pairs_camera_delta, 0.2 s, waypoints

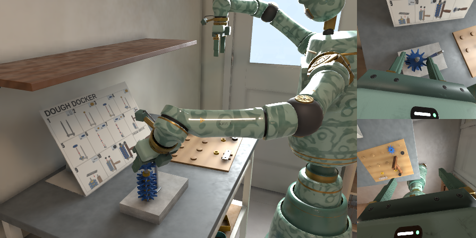R 190 -311 1337, 1 93 36, 36 -34 87, 110. L -91 124 798, -39 54 74, 79 -22 57, 55. Base. Camera 552, -1 -93 -36

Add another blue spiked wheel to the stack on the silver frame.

R: position x=+0 y=+0 z=+0 | L: position x=+1 y=+12 z=+5 grip=-8
